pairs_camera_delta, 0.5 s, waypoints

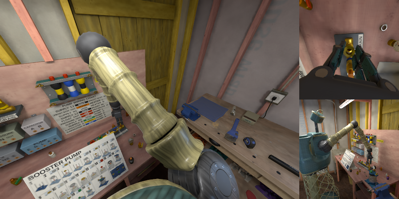R -278 209 932, 0 82 58, 36 54 -76, 29. Base. Head -49 35. Camera 822, 0 -81 -58

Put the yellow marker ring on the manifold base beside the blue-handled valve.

position x=+0 y=+14 z=+10 grip=-29 | base forward=+0 left=+0 turn_left=+0.0 | head pan=+0.1 tilt=+0.0
